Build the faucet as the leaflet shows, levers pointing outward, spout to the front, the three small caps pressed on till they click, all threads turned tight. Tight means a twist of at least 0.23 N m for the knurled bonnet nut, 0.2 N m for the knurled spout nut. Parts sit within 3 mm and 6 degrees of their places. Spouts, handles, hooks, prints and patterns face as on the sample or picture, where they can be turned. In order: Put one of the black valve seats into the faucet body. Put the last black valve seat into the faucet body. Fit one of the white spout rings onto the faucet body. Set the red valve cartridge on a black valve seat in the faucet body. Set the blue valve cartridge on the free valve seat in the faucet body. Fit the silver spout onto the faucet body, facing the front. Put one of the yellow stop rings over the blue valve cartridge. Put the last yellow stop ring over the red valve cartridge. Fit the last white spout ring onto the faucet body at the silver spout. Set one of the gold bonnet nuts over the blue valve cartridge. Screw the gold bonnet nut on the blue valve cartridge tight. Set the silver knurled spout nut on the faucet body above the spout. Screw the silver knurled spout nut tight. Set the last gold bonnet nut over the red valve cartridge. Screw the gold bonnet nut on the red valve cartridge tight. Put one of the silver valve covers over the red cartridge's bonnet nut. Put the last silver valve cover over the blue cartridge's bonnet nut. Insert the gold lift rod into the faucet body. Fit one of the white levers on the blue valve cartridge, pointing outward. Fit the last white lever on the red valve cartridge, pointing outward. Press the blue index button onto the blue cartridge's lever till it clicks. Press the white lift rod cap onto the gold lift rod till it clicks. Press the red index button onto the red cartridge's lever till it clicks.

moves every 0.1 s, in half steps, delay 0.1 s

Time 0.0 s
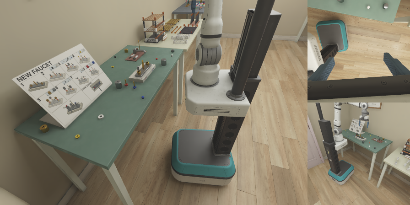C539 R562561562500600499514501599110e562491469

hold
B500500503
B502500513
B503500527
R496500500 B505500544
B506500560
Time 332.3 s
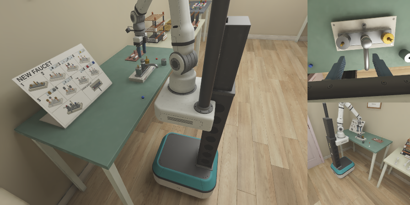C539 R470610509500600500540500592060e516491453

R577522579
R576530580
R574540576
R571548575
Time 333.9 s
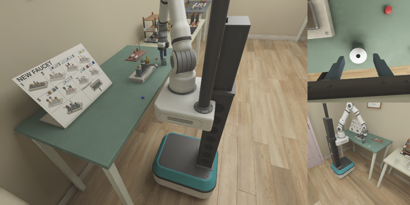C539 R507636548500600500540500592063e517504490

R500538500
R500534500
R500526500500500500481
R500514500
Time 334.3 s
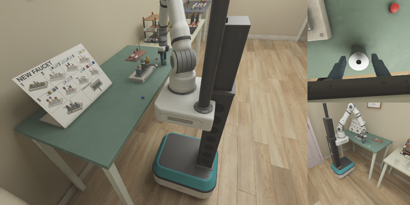C539 R507643547500600500540500592056e516507495

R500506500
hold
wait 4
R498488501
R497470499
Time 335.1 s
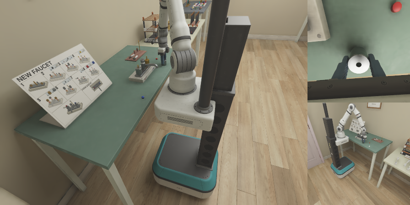C539 R507645547500600500540500592043e516508496

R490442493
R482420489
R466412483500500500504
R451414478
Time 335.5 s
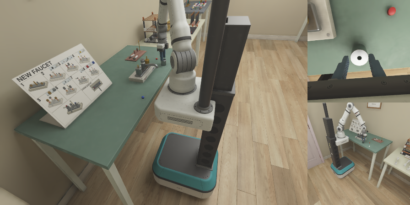C539 R505635546500600500540500592043e517503488

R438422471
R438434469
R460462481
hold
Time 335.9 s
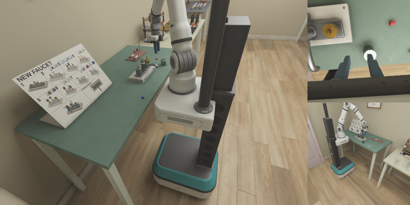C539 R494619541501600500540499592037e515497475

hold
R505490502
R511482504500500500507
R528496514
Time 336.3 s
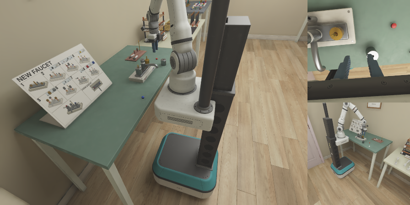C539 R492616541501600500540500592037e515496473

R545520521500500500526
R554546526
R553564524
R540574519
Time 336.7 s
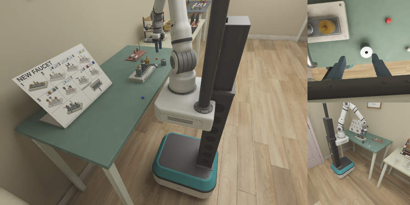C539 R500619544500600500540500592062e517498477

R525570513
R511554506
R505536502
R501516502
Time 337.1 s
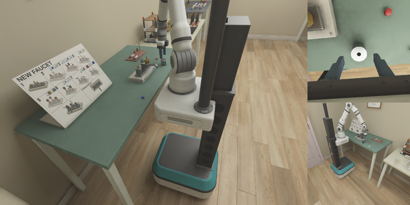C539 R506633547500600500540500592065e517503488

R500506500
hold
hold
R500510500501500502491
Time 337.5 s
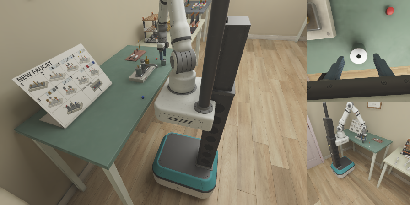C539 R506636547500600500540500592065e517504489

R500522500
R500534500
R500538500
R500534500
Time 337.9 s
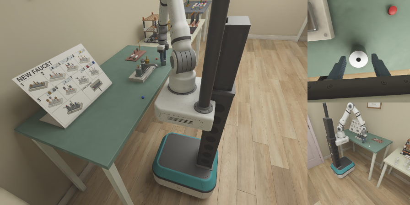C539 R506640547500600500540500592056e517505492

R500524500500498500481
R500512500
R500504500500500500500
R500502500
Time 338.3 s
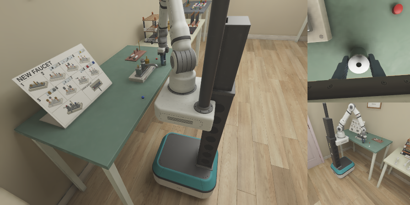C539 R506645547500600500539500592043e516508496

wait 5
R499488498
R497470499
R491442495
R482422490
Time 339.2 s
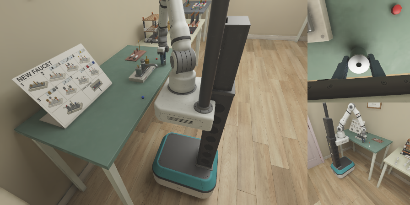C539 R506644547500600500540500592043e516507494

R466412483
R453412478
R439418473
R431426468
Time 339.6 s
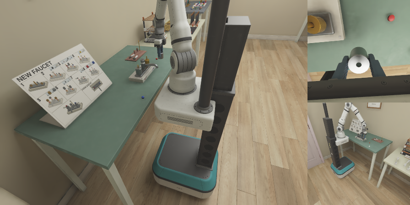C539 R500626544500600500540500592043e516499481

R423438465
R419452462
R423474465
R434494471
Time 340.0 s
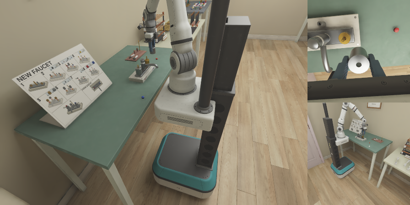C539 R486614538500600500540500592043e514495470

R457514482
R479522492
R495516498
hold
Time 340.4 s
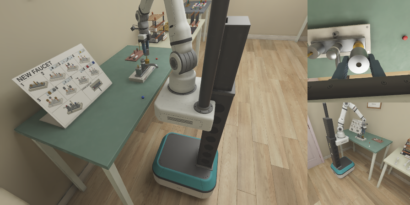C539 R475614533500600500540500592043e510496469

hold
R500514500
R498528501
R498534501
